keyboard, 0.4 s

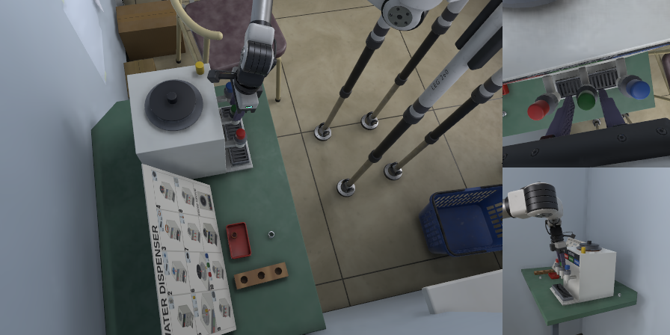R 2 928 521, -20 98 -4, -20 -1 98, 40. Base. Camera 1121, 5 94 35, 100 -5 0

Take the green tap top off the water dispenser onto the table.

> x25
